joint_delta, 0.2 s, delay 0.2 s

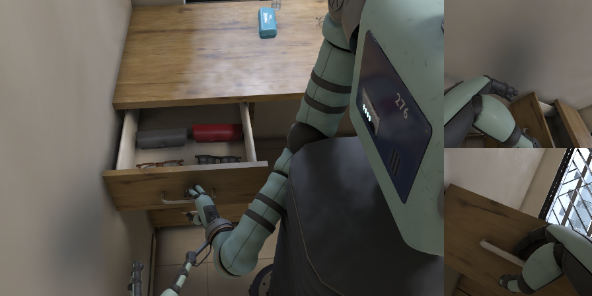R joints 17 -4 -43 59 60 137 -91, 389 -175 48, 50 -54 -68, 0 -78 62, 36, tips 12 17 104, 18 66 105, 4 66 104. L joints 41 55 -74 102 38 19 109, 421 52 216, -17 -98 2, -93 17 34, 81, tips 13 10 103, 18 -89 104, 3 -89 105. Torso joints 224. Camera 326 321 802, -3 -67 -74, -100 6 -2

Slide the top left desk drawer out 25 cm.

R468515469605434569388499t500498500i500498501m500498502
